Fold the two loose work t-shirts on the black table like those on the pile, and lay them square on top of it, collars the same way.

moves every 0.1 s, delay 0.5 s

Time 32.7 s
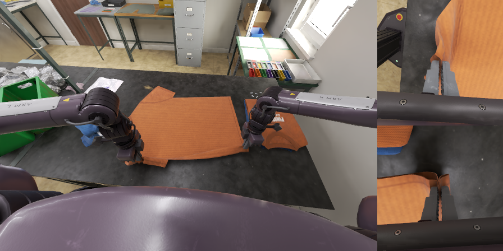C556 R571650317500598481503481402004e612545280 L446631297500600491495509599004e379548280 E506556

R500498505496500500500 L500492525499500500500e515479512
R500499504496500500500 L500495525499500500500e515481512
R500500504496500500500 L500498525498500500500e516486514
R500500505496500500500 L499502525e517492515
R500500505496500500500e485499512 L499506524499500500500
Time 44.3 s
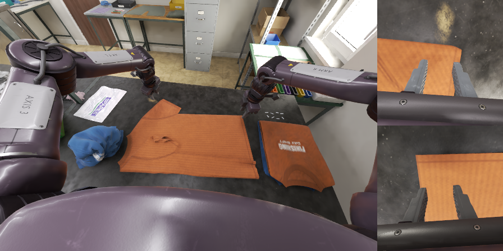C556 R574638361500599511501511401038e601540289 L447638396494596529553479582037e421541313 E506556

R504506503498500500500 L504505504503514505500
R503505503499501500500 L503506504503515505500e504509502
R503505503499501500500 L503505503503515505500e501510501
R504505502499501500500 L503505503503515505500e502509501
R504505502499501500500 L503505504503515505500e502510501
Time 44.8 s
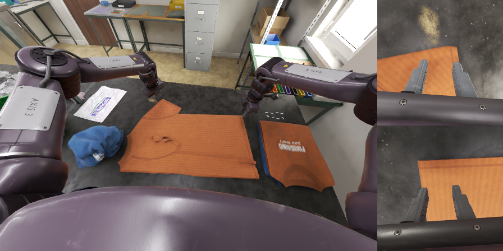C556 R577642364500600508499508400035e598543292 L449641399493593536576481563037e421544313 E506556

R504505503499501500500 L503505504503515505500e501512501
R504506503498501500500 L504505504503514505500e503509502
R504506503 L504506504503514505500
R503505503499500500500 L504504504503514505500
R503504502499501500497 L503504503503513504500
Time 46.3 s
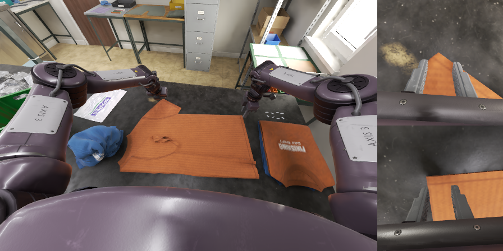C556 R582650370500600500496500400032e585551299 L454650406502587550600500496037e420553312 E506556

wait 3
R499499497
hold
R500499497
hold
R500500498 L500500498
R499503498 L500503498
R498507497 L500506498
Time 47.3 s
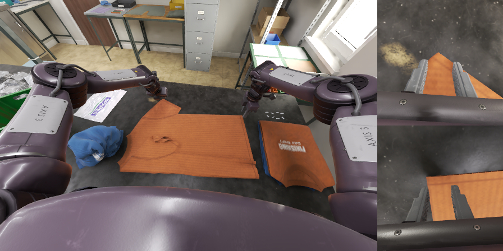C556 R582650370500600500496500400032e585551299 L454650406502587550600500496037e420553313 E506556

R498509497500501499500 L499509498
R498511498 L499510498
R498512498500500500500 L499511497
R498511497 L499511497
R499509497 L499509497
R499508497 L499507497501501500500
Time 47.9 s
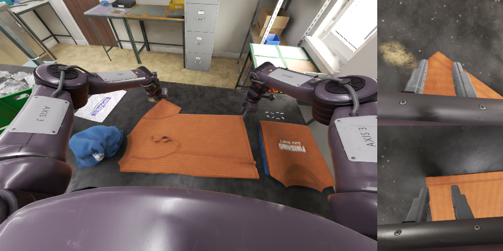C556 R581652370500600500496500400032e585552299 L454651406502587550600500496037e420554313 E506556

R499504497 L499504498
hold
hold
hold
R500500498 L500499499
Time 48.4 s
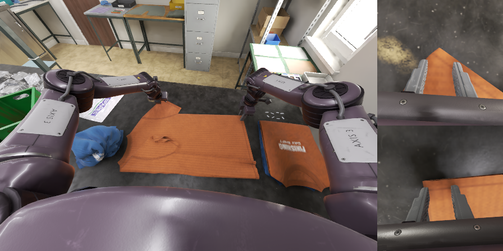C556 R581659370500600500496500400032e582557300 L454658405502587550600500496037e422557313 E506556

R500501498 L500500499
hold
R500500497 L500500499
R500501497
L500501499
R500501497
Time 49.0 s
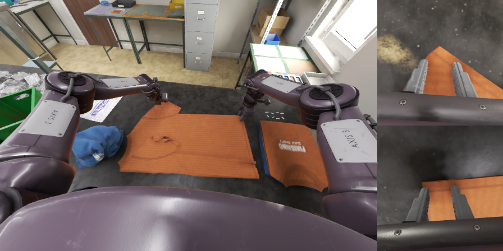C556 R580660370500600500496500400032e582558300 L453659405502586550600500495037e421558313 E506556

R500502497
L500501500
R500502497
hold
L500502499
hold
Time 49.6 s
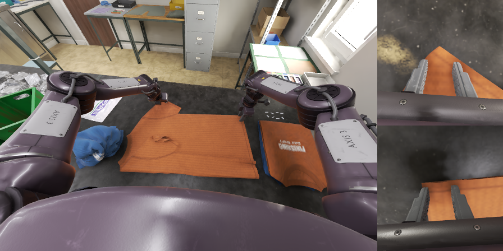C556 R581661370500600500496500400032e581559301 L454659405503586550600500495037e422559313 E506556

hold
R500503497500501500497 L500502499500500500494
hold
R500502497500500500500
hold
R500502498500500500496 L500502499499500500497
hold
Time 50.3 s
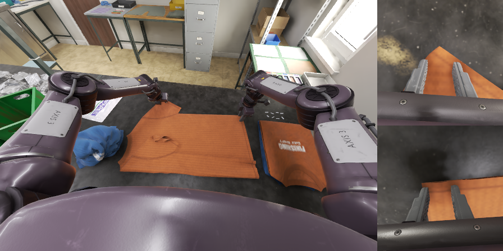C556 R581661370500600500496500400032e581559301 L454659406503586551600500495037e422559313 E506556

R500502498500500500496 L500502498500500500495
R500503498
R500503498501500500496 L500503499500500501496
R500502498
R500502498500500500495 L500503498499500500496
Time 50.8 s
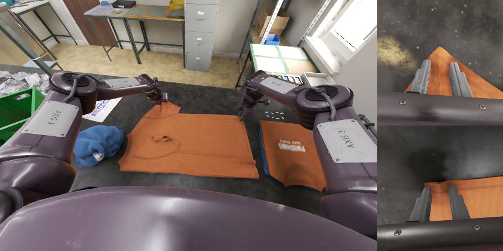C556 R581661370500600500495500400025e581559301 L454659406503586550600500495028e423559314 E506556

hold
R500503499500500500497 L499502498499500500495
hold
R500502498500500500497 L500503498500500500497
hold
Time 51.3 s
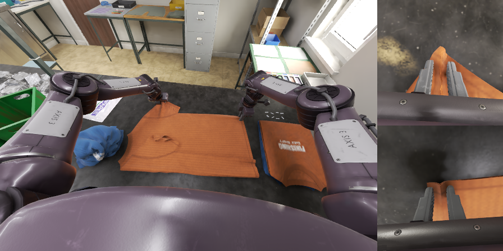C556 R580661370500600500495500400014e581559301 L454659407502586551600500495016e423559314 E506556

R500502498501500500497 L499503498500500500497
hold
L499502498499500501500
hold
L499503498
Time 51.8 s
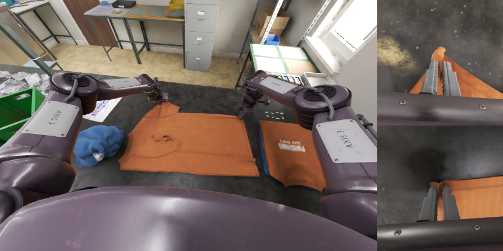C556 R581661370500600499495499400008e580559302 L454659406503586551600500495007e423559314 E506556

R500501498 L499503498500500500490
hold
hold
R500502498
hold
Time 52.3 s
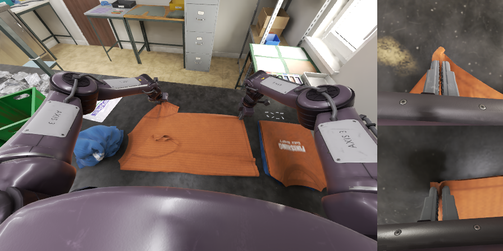C556 R580661370500600500495500400005e581559301 L454659406502586550600500495003e423559314 E506556

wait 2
R500501498 L499501497499499500500
R500500497501499500500 L499498495
R500499496502499500500 L500495494
R500497495503500500500 L500492493
R500495494503500500500 L499488491501500501500
R500494494503500500500 L499486490502500500500
R500493494503500500500 L499484488502500500500
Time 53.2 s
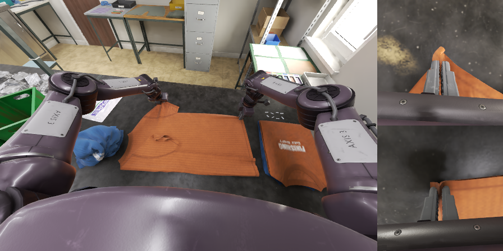C556 R580661370500600500495500400005e581559301 L454659406502586550600500496003e422559313 E506556

R500492493504500500500 L499482487502500500500
R500492492504500500500 L499480485502500500500
R500491492505500500500 L499478483502500500500
R499490492505500500500 L499477482502500500500
R499489491504500500500 L499476481502500500500
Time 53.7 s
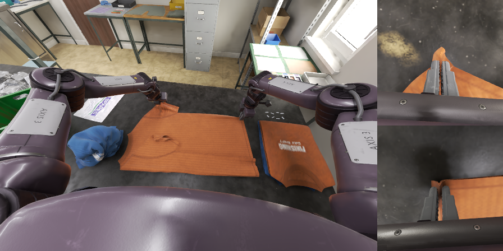C556 R580659368500600505496505400005e589555297 L453654401502586552600500496003e417555311 E506556

R500490491504500500500 L499476480502500500500
R500491491505499500500 L499476479502500500500e487487491
R500490491505500500500 L499477478502500500500e487488490
R499491490505500500500 L499478477502500500500e487490489
R500492489505500500500 L499481477502499500500
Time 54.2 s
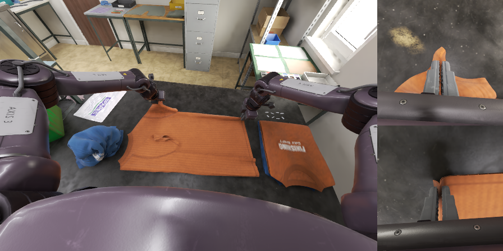C556 R580654365501599514496514401005e599551292 L453643393502583555600500496003e407548307 E506556

R500492489505500500500 L499482476502499500500
R500493490504500500500 L499485476502500500500
R499495489504500500500 L498487475502500500500
R499496489505500499500 L498490475502500500500
R499497489505500499500 L499494475502500500500
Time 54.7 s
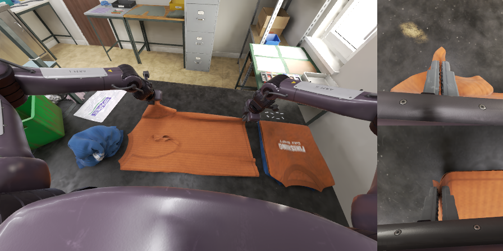C556 R580649359501597523496523403005e609547283 L453629380502581559600500496003e396540299 E506556

R500498490505500500500 L499498475502500500500
R500499489504500500500 L499501475502500500500e492501491
R500501489504500500500 L499504475502500500500e493502492
R499502489505500500500 L499507474502500500500
R499503490505500500500 L499511474502500500500
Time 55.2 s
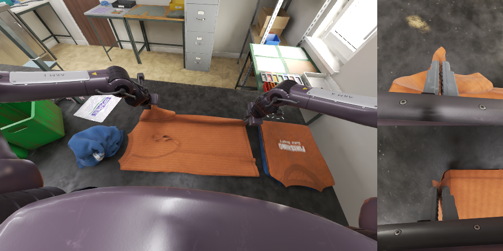C556 R580647355501595531496531405005e615547277 L452623369502579562600500496003e390539293 E506556

R500504490505500500500 L499514475502500499500e490516490
R500505490505500500500 L498516477502500500500
R499505490505500500500 L498517477502500500500e492517489
R499506490505500500500 L499519477502500500500e491519488
R499507491505499500500 L499520478503500500500e490518487
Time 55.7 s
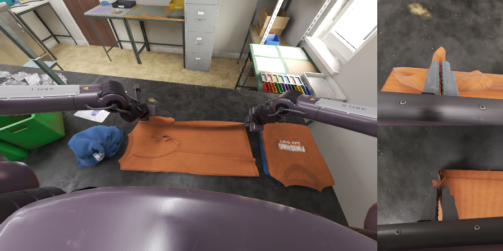C556 R580647349502592539496539408005e619548270 L452626355502576565600500496003e384541287 E506556

R499506492505500500490 L499520480e492517486
R500507491505500499500 L499520480502501499500e493516484
R500506492505500499500 L500519481503501499500e495513489
R500506492504500500500e504509491 L499518483503500500500e499513495
R500505493504500500500e503509491 L499516485503500500500e502513500
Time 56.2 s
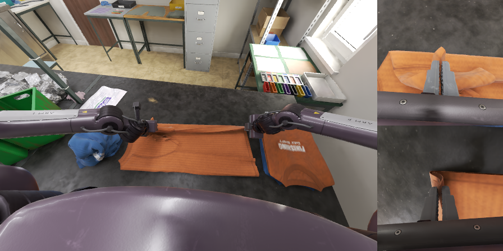C556 R579651345502588547496547412005e623550264 L451636343502573568600501496003e379550280 E506556

R500505494504500500500 L499515487e504514505
R500504495504500500500 L500512489502500499500e505513507
R500503496504500500500 L500510491502500499500e505512506
R500502496503500500500 L499507492502500500500e505512505
R499501496503500500500 L499506493e505510505
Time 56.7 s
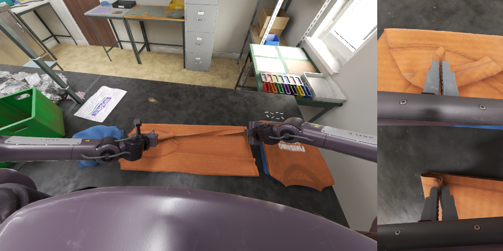C556 R579654341502584554497554416004e625553259 L451647333503571571600500496003e376558274 E506556

R499501497e501506496 L500505494501500500500e504509503
R500501498502500500500e501507496 L500503496501500500500e503508501
Re500504498 L499501497
hold
hold
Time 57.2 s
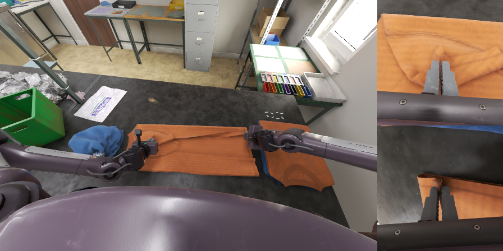C556 R579656339502580560496560420004e626556256 L450653328503569573600500496003e378564276 E506556

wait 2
L500500499
R499499500
R499499501
L500500499
hold
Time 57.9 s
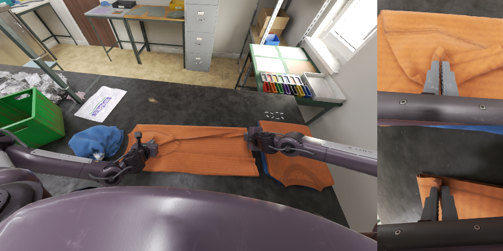C556 R579657338502579561496561421004e627557254 L450654327503568573600500496003e379567276 E506556

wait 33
R500499498499500500510 L500500497500500500510
R500499496498500500517 L500501496499500500519e498501496
R500498496497500500500 L500501496e497503493
R500498495497500500500 L499500496498499500500e497501493
R500498495496500500500 L499500495e497500494
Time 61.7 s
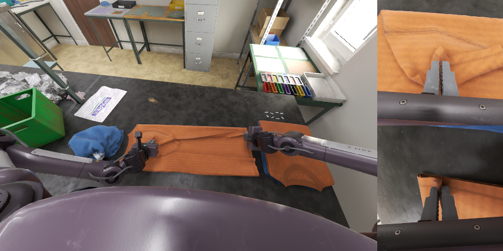C556 R579657339502579561497561421004e627558254 L450654327503568573600500496003e379567277 E506556

R500498495496500500500 L500501495498500500500e497500494
R499499496497500499500 L500501496
R499499496497500499500 L500501496498500500500
R500499495497500500500 L500501494497500499500
R500499494496500501500 L500500492496500499500
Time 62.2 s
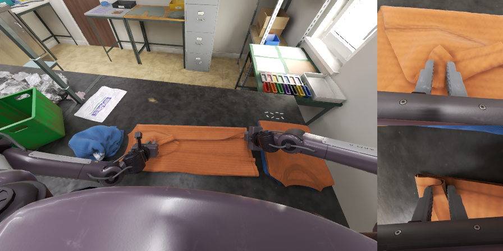C556 R579657337502582556496557418021e627557254 L450655326502570571600500496022e378568274 E506556

R500500492495500500500 L500500489495501500500
R499500491493500500503 L500500487493500501503
R499500489491500500500 L500501484491500501500
R499500488490500501500 L499501483490500500500
R499501488490500501500 L499502483490500500500
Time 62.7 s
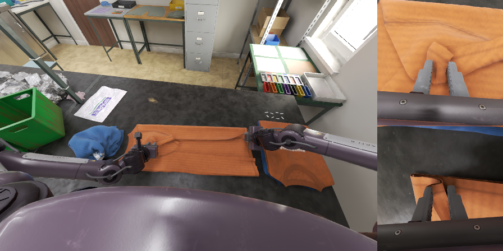C556 R579656335502586552497552414021e627556255 L450656323503573568600499496022e377567272 E506556

R500500488490500500500 L499502483490500501500
R500499489490500500500 L498501483489500501500
R499500491490501500503 L498501485489500500500
R499500491490500500500 L498501486489500500500
R499499492490499500500 L498501487489500501503
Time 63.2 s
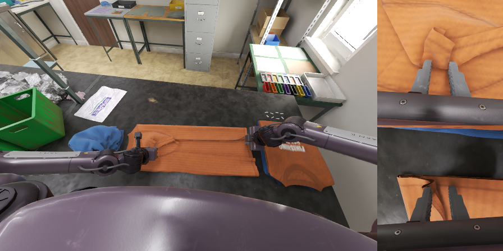C556 R579657330501593538496538408024e626555257 L450656317503582557600499496025e374564267 E506556

R500497494492497500500 L499501489489500501500
R500495495494495500504 L499500490490500501505
R500491495495493500500 L499497491490500501500
R499487496496491500503 L499493493490500501503
R499482496496490499500 L500486494491500501500
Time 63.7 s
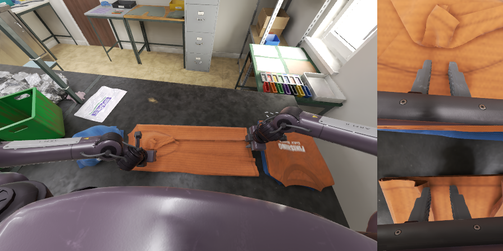C556 R579657325501598520496520402027e624554263 L450656309502592540600499496025e375563270 E506556

R499479496496490499500e498489504 L500479494491500500503e504498507
R499475497496491500500e498487503 L500472494491501500500e503488509
R500474497496491500504 L499467493491500501500e504480513
R500475497497492499500 L499466495492500501500e504479511
R500478498498493499500 L500470496493500501504e502478509
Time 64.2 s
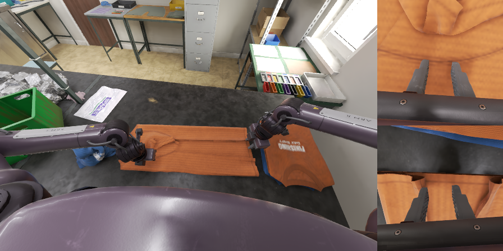C556 R578652322500600509509509401034e623552265 L450654305501598521600500496033e378564277 E506556

R500482499498494500500 L500477497494500500500e503480507
R500486498498496500500e497491504 L500482498496500500500e502486505
R500492498 L500490499e501493503
R499497499 Le501496502
hold
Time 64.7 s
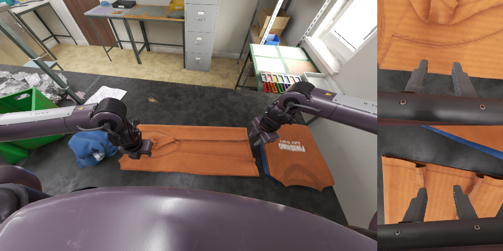C556 R578639321500600503525502403038e622546266 L449638302501600506600500496040e380556281 E506556

hold
L498501506
Re499501502 L495502514500500500504e502493503
L493504521e504489504
Re498498503 L492504527500501500507e505487506
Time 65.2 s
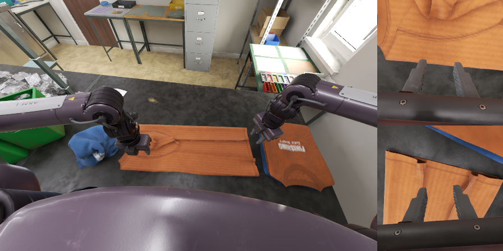C556 R578634321500600500530500405038e622543266 L449632302500600501600500496040e380550283 E506556

L492504529e507487508
L492504529500500500503e506489508
L491505528e506496508
L491504528500500500503e507498509
L492505528
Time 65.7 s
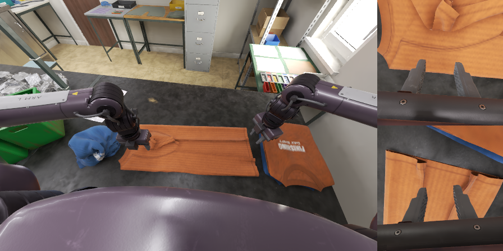C556 R578634321500600500530500405038e622544266 L447633309500600500600500496047e381547283 E506556

L492504528
L493503523
L495502517
L498501508
L499500501500500500503
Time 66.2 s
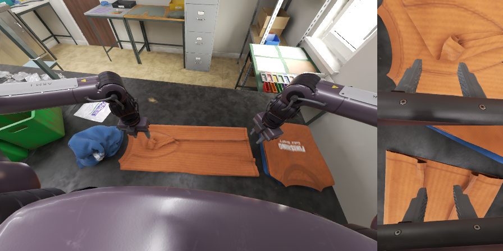C556 R578634321500600501530500405038e622543266 L443636325500600500600500496053e384543287 E506556

hold
L500499499
hold
L500499499500500500503
hold
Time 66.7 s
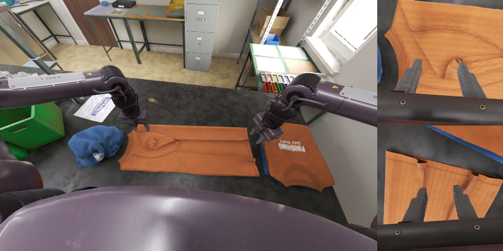C556 R578634321500600500530500405038e622543265 L440638335500600499600500495053e387543290 E506556

hold
L503502503500500500497
L506504507
L508506509499500500500
L509507510499500501494
L510508511499500501500
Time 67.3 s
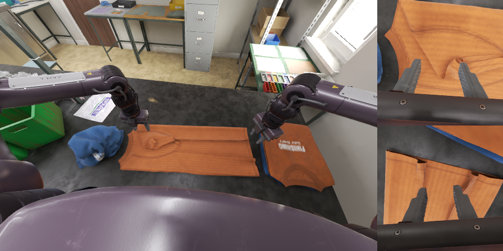C556 R578634321500600500530500405038e622543265 L440638335500600499600500495056e387543291 E506556

L510509510498500500496
L510510509
L511511507498500500494
L510512505498500500500
L510514503498500500495
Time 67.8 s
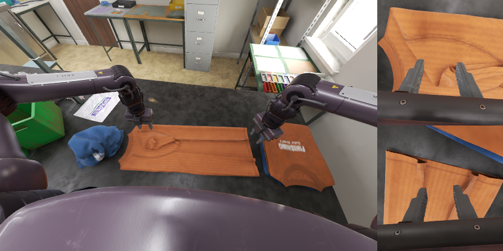C556 R578634321500600500530500405038e622543265 L444641340499600498600501495047e391544295 E506556

L509514501497500500500
L508513498497500500497
L506514493
L504514488
L501511483
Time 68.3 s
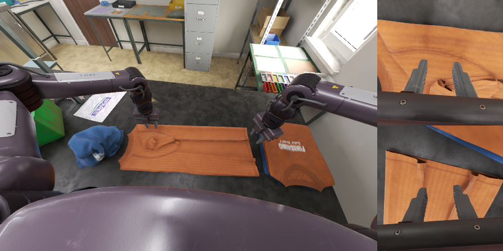C556 R578634321500600500530500405038e622543265 L449647344499600493600500495032e400546303 E506556

L500507480
L499503479502500500500e492499495
L499501479503500500497
L499500478504500500508
L498500477503500500500
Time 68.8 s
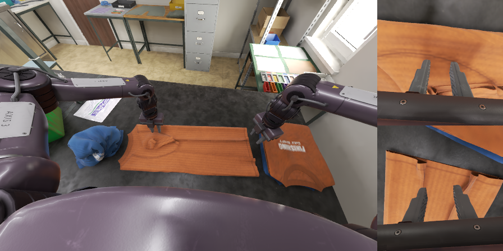C556 R578634321500600500530500405038e622543265 L453655341499600490600500495029e404551306 E506556

L498500477503500499500
L498500477503500499500
L498500477503500500500
L499500477502500500500
L498500476501500500500
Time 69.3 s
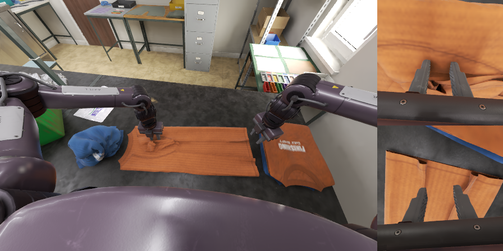C556 R578634321500600500530500405038e622543265 L453657330499600495600501495026e398551302 E506556

L497500475
L497501474
L497501474e495501494
L498501476e496499496
L500500478
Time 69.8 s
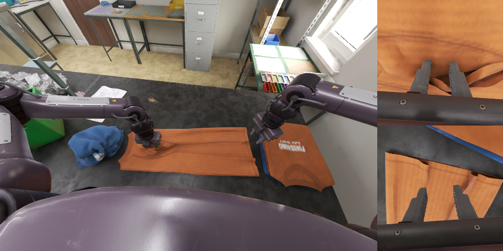C556 R578634321500600500530500405038e622543266 L452657317500600500600500495027e391552295 E506556

L501499481
L503497484
L505490486
L507482488500500500503
L509480491
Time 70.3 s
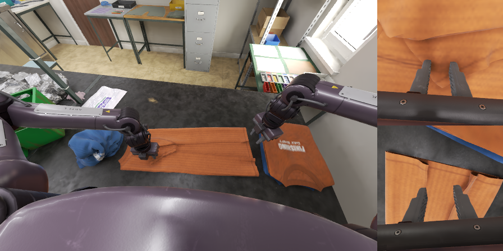C556 R578634321500600500530500405038e622543266 L451658305500600500600500495027e388553292 E506556

L511482493500500500506
L513484495
L514485496500500500508
L514486497
L513488498
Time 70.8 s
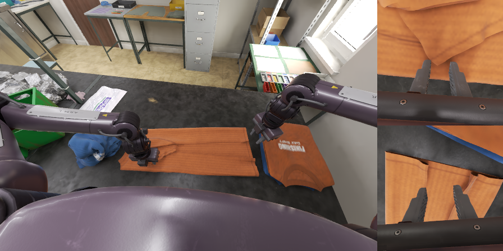C556 R578635321500600500530500405038e622543266 L454653297500600500600500496027e387552292 E506556

L513489498
L513491499500500500504
L512492500
L510493500e513492509
L509494501e512490508
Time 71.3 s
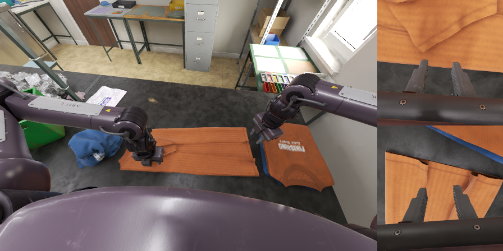C556 R578635321500600500530500405038e622543266 L462644295500600501600500496035e393549298 E506556

L507496501e510492506
L503498500
hold
hold
hold
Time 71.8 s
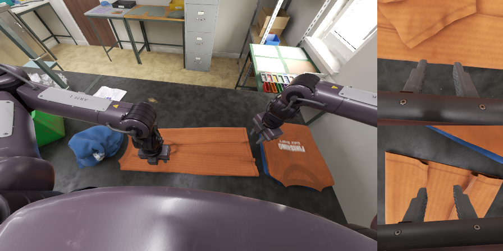C556 R578635321500600500530500405038e622543266 L468640296500600501600500496039e399547302 E506556

hold
hold
L499500500
hold
hold
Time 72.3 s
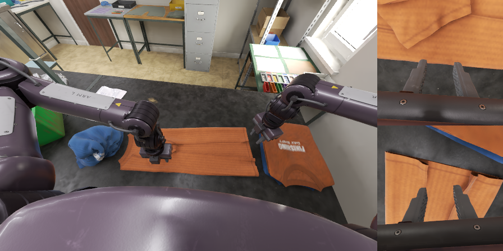C556 R578635321500600500530500405038e622543266 L469639296500600501600500496039e401544304 E506556

hold
L496498505
L493497513501500500503
L490496520
L487495525502500500505
L484495530503500500500
L483494532503500500500
